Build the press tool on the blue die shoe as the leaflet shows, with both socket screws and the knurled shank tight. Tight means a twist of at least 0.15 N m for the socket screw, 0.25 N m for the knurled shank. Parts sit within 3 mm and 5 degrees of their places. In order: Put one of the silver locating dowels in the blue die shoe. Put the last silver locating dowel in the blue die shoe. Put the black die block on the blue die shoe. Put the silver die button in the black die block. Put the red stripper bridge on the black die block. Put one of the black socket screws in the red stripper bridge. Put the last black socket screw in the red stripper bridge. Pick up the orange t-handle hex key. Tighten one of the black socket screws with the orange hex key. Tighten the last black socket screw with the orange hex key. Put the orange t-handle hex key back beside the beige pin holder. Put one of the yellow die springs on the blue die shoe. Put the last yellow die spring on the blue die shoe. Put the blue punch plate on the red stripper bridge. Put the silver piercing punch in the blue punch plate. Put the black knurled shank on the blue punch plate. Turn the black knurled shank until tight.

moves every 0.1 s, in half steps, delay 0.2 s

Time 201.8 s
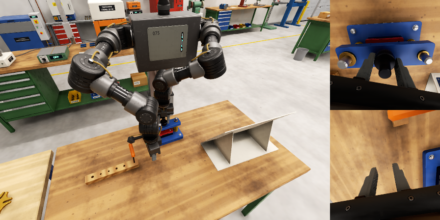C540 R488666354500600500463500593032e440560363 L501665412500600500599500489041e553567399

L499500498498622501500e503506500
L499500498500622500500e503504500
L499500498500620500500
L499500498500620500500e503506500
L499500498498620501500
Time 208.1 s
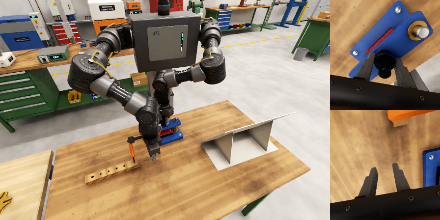C540 R488666354500600500463500593032e440560363 L501665411500600500418500557041e555573400

L500500500500600500500e492470496
L500500500500614500500
L500500500500620500500e499488498
L500500500500620500500
L500500500500622500500e503504500
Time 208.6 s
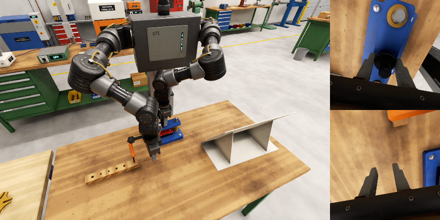C540 R488666354500600500463500593032e440560363 L501665411500600500480500598041e553568399

L502500499500622500500
L502500499500620500500e500502500
L502500499500620500500e500502500
L500500497500620500500
L500500497500622500500e498506501
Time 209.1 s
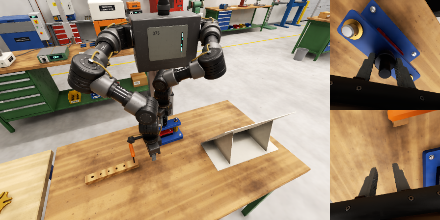C540 R488666354500600500463500593032e440560363 L501665412500600500575500567041e553568399

L499500498498620501500
L499500498498620501500e503506500
L499500498498622501500
L499500498498622501500e500500500
L499500498498622501500e500500500
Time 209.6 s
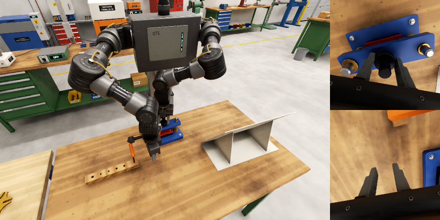C540 R488666354500600500463500593032e440560363 L501666412500600500595500469041e553568399

L499500498498620501500e503506500
L499500498498622501500e503506500
R500500500 L497500500500622500500
L497500500500620500500e503504500
L497500500500620500500
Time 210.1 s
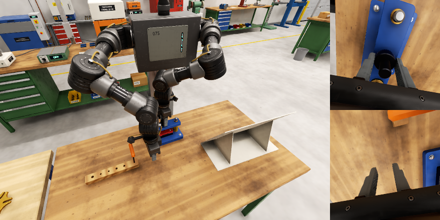C540 R488666354500600500463500593032e440560363 L501666412500600500520500402041e553568399

L497500500500620500500e503506500
L497500500500622500500
L497500500500622500500e497494500
L498500501500614500500e504500499
L498500501500594500500
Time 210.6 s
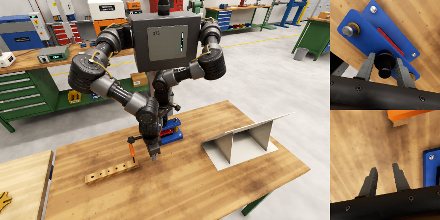C540 R488666354500600500463500593032e440560363 L501666411500600500425500433041e552567399

L498500501501566502500
L498500501501532502500
L498500501500510500500
hold
hold
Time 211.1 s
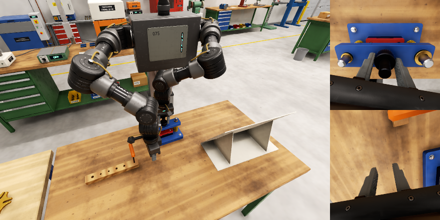C540 R488666354500600500463500593032e440560363 L501666411500600500401500486041e552567399

L498500501500500500514
L498500501500500500512
hold
hold
L500500500500494500500
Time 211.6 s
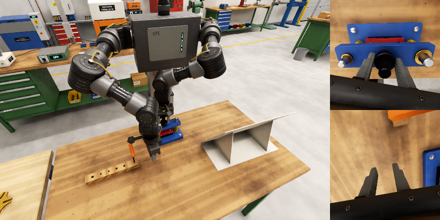C540 R488666354500600500463500593032e440560363 L501666411500600500401500487053e552567399

L503500500500470500500
L503500500500440500500
L500500500500410500500
L500500500500392500500
L500500500500382500500
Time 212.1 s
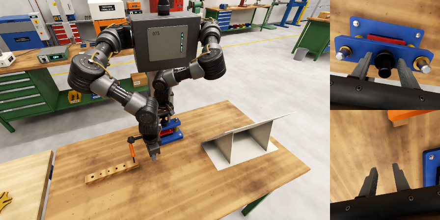C540 R488666354500600500463500593032e440560363 L501666411500600500412500452053e553569399

L500500500500380500500e508512501
L500500500500378500500
L500500500500380500500e496500501
L500500503500380500500e497498500
L500500500499380498500e500500500
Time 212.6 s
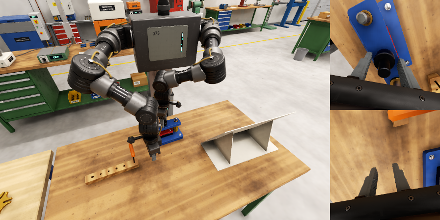C540 R488666354500600500463500593032e440560363 L501666411500600501496501400053e555573400

L500500500500378500500e497496500
L500500500500378500500
L501500502500380500500e497496500
L501500502500380500500
L502498499500380500500e500500500
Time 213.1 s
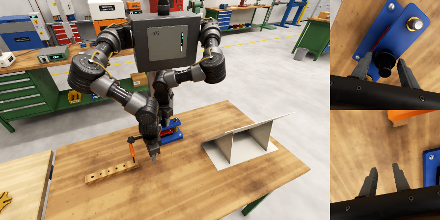C540 R488666354500600500463500593032e440560363 L501666412500600500584500446053e555573400

L498500501500378500500e500500500
L500500500500380500500e500500500
L500500500500378500500e497496500
L500500500500378500500e500500500
L500500500502378499500e497496500
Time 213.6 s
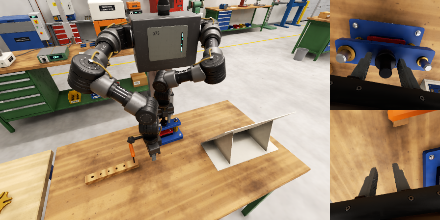C540 R488666354500600500463500593032e440560363 L501666411499600500589501546053e555573400

L501500502500380500500e500500500
L500500500500380500500e500500500
L500500500500378500500e497496500
L500500500500378500500
L501498502500378500500e497496500
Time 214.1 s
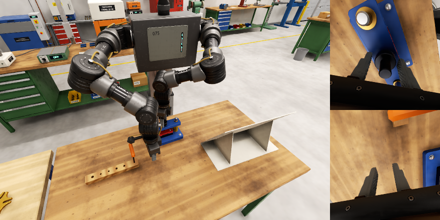C540 R488666354500600500463500593032e440560363 L501666411500600500505500600053e555573400

L501500502501382502500e504498499
L500500500501398502500
L498500501500416500500
L500500500500450500500
hold
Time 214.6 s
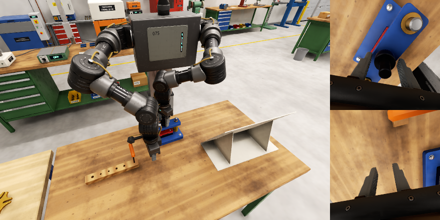C540 R488666354500600500463500593032e440560363 L501666411500600500423500563053e555575400

hold
hold
L501498502500500500460
L501498502500500500460
L500500500500500500460
L500500500500500500460
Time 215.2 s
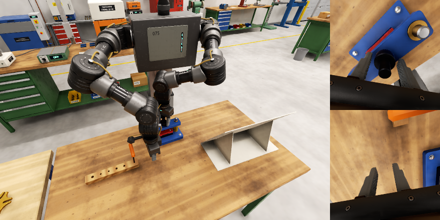C540 R488666354500600500463500593032e440560363 L501666412499600500417500556046e556575400

L500500500500500500490
L500500500500500500490
L500500500500516500490
L500500500500544500500
L500500500500576500500e490480497
L500500500500600500500
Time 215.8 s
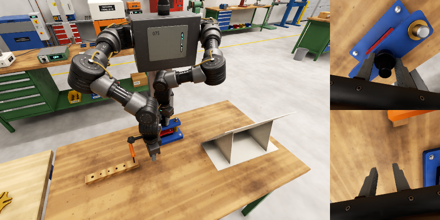C540 R488666354500600500463500593032e440560363 L501666411500600500422500562041e556575400

L500500500500614500500
L500500500500620500500e483470498
L500500500500620500500e492484499
L500500500500620500500
L500500500500620500500e497496500
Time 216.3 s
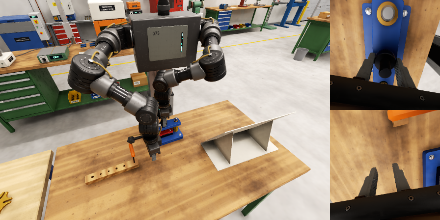C540 R488666354500600500463500593032e440560363 L501666412500600500501500600041e553568399

L500500500498620501500e500502500
L500500500498620501500e503506500
L499500498498620501500e503504500
L499500498498622501500
L499500498498622501500e503506500
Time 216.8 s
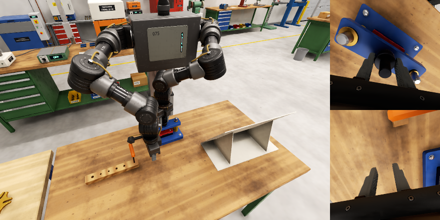C540 R488666354500600500463500593032e440560363 L501666412500600501587500550041e553568399

L499500498498622501500
L499500498498622501500e503506500
L499500498498620501500
L499500498500620503500e503504500
L499500498501622502500e507504499
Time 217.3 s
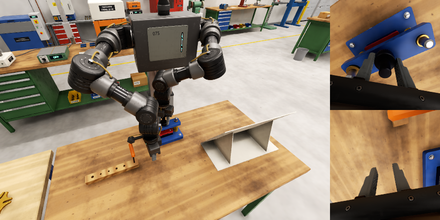C540 R488666354500600500463500593032e440560363 L501666412500600500586500449041e553568399

L499500498500622500500e507506499
L499500498500622500500e503506500
L499500498500620500500
L499500498501620502500e503504500
L497500500500622500500
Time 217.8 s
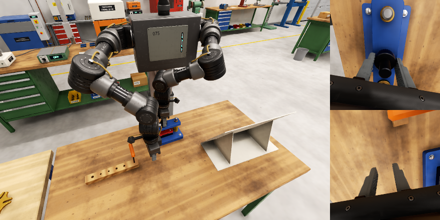C540 R488666354500600500463500593032e440560363 L501666411500600500499500400041e553569399

L498500501500622500500e503506500
L498500501500620500500
L500500500500612500500
L500500500500596500500
L500500500500566500500
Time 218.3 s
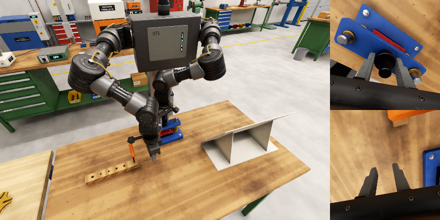C540 R488666354500600500463500593032e440560363 L501666411500600500413500450041e552567399

L500500500500532500500
hold
hold
hold
L500500500500500500514
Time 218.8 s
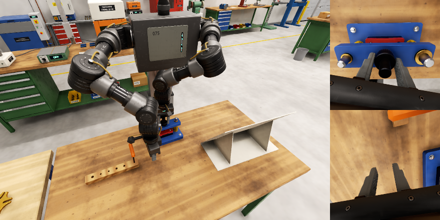C540 R488666354500600500463500593032e440560363 L501666411500600500401500487041e551565399

L500500500500500500512
hold
hold
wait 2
L500500500500488500500
L500500500500466500500
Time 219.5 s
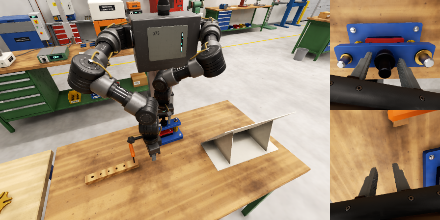C540 R488666354500600500463500593032e440560363 L501666411500600500401500487053e551565399

L500500500500436500500
L500500500500408500500
L500500500500390500500
L498500501500384500500
L500500500500382500500
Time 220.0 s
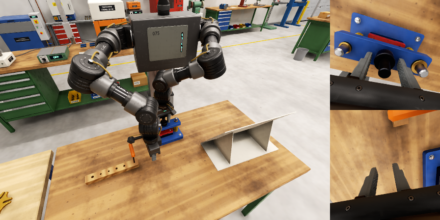C540 R488666354500600500463500593032e440560363 L501666411500600500419500441053e553570399

L500500500500382500500e508514501
L501500502500382500500
L498500501500382500500e500502500
L498500501500380500500e497496500
L500500500500382500500
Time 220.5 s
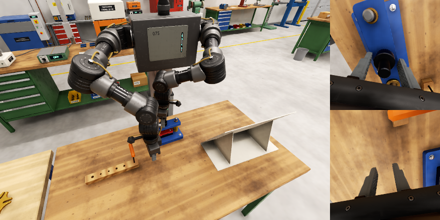C540 R488666354500600500463500593032e440560363 L501666411500600500508500400053e555574400

L501500502500382500500e500498500
L501500502500382500500
L500500500500382500500e497496500
L500500500500380500500e502496499
L500500500500382500500
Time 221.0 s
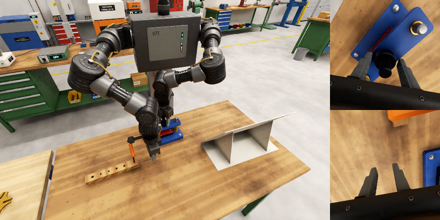C540 R488666354500600500463500593032e440560363 L501666411500600500589500455053e555574400

L500500500500382500500e497496500
L501500502500382500500
L501498502500382500500e494492499
L501500502502394499500e497496500
L500500500502414499500
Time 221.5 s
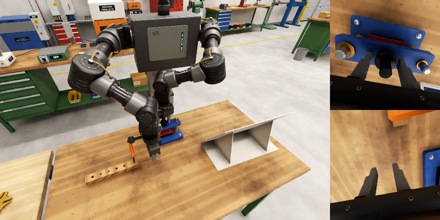C540 R488666354500600500463500593032e440560363 L501666411500600500585501553053e555574400

L499500498500446500500
L500500500500474500500
hold
hold
hold
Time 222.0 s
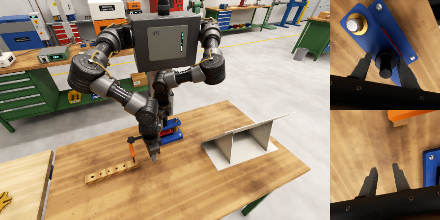C540 R488666354500600500463500593032e440560363 L501666411500600500546500589053e555575400

L500498500500500500460
L500498500500500500460
L500500500500500500460
hold
L500500500498500501460
hold
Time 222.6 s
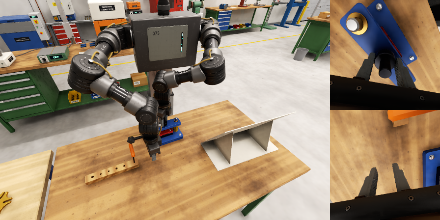C540 R488666354500600500463500593032e440560363 L501666412500600500546500589041e555575400

L500500500498512501500
L500500500498534501500
L500500500498564501500e495478497
L500500500498592501500
L499500498498610501500
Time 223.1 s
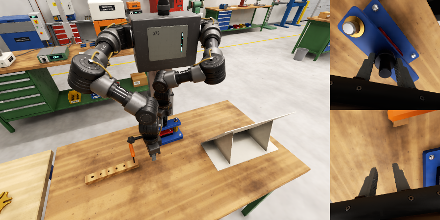C540 R488666354500600500463500593032e440560363 L501666412500600500564500577041e555573400

L499500498498618501500
L499500498498620501500e497494500
L499500498498618501500
L499500498498618501500e506510501
L499500498498618501500
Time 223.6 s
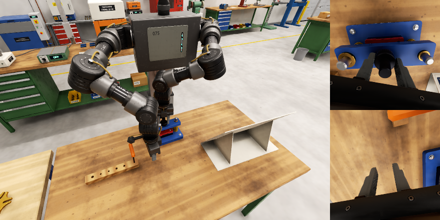C540 R488666354500600500463500593032e440560363 L501666412500600500599500488041e553568399

L499500498498618501500e503506500
L500500500500618500500
L499500498500618500500e504500499
L500500500500618500500e503504500
L499500498500606500500
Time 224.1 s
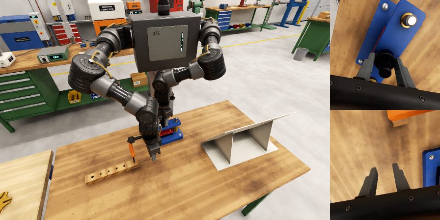C540 R488666354500600500463500593032e440560363 L501666412500600500542500409041e553568399

L499500498500584500500
L500500500500568500500e503506500
L500500500500562500500
L500500500500560500500
L500500500500560500500
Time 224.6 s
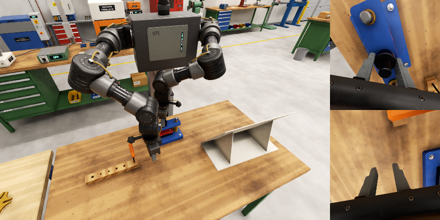C540 R488666354500600500463500593032e440560363 L501666411500600500470500404041e553569399

L500500500500560500500e500502500
L500500500500562500500e508518501
L500500500500550500500
L500500500500530500500
hold
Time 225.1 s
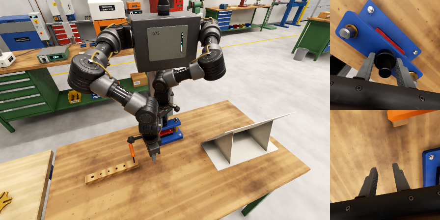C540 R488666354500600500463500593032e440560363 L501666412500600500429500429042e553570399

hold
hold
L498500501500516500500
L498500501500530500500
L500500500500526500500
L499500498500514500500
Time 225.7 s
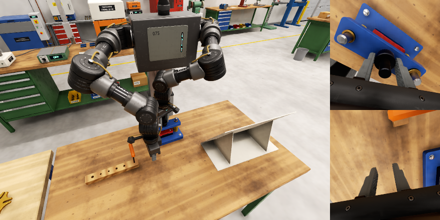C540 R488666354500600500463500593032e440560363 L501666412500600500423500436041e553569399

hold
hold
L500500497500504500529
hold
hold
hold
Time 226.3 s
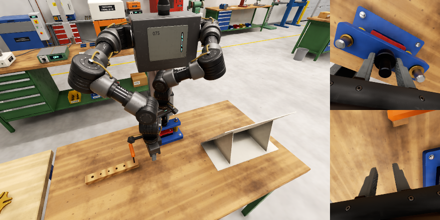C540 R488666354500600500463500593032e440560363 L501666412500600500418500442041e553568399

hold
hold
L500496503
L500480503
L500462500
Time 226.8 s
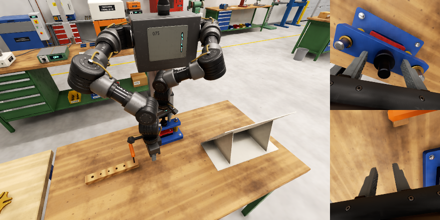C540 R488666354500600500463500593032e440560363 L501666411500600500418500443070e553568399

L500448500
L503442500
L511452504
L526466507
L560478514
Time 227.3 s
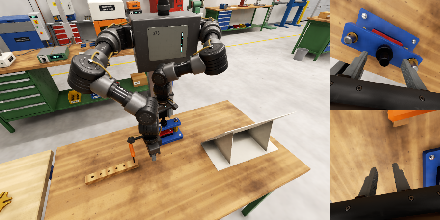C540 R488666354500600500463500593032e440560363 L501655411500600500418500443070e554559398

L590482521
L617486525
L630488530
L634490531
L633494533
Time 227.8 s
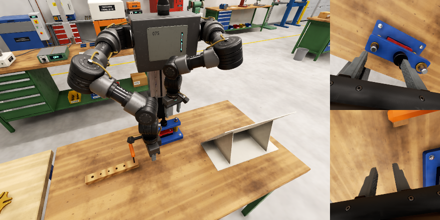C540 R488666354500600500463500593032e440560363 L521650416500600500418500443070e575555398

L626502530
L611512527e610506533
L576522519
L541524511
L514518504
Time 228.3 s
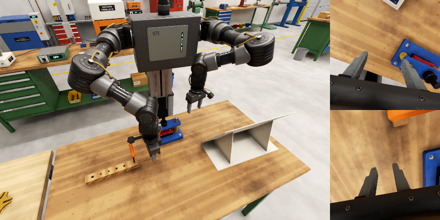C540 R488666354500600500463500593032e440560363 L551651423500600500418500443070e604556405

hold
hold
hold
hold
hold
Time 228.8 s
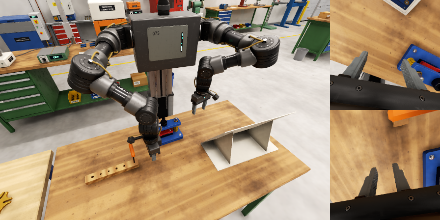C540 R488666354500600500463500593032e440560363 L554654424500600500418500443070e606559406

hold
hold
hold
hold
hold
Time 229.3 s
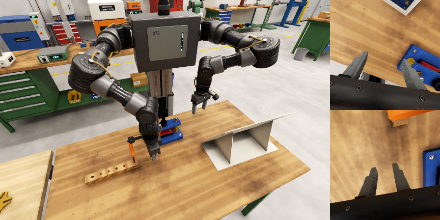C540 R488666354500600500463500593032e440560363 L554654424500600500418500443070e606559406

hold
hold
hold
hold
hold
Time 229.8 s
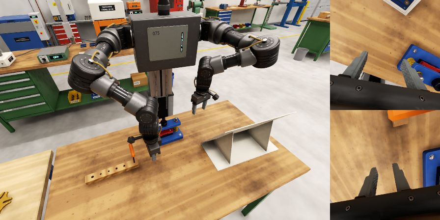C540 R488666354500600500463500593032e440560363 L554654424500600500418500443070e606559406

hold
hold
hold
hold
hold
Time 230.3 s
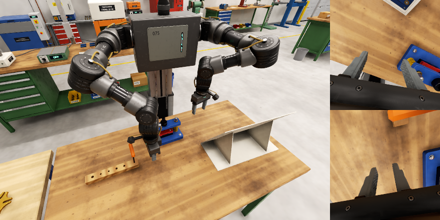C540 R488666354500600500463500593032e440560363 L554654424500600500418500443070e606559406

done
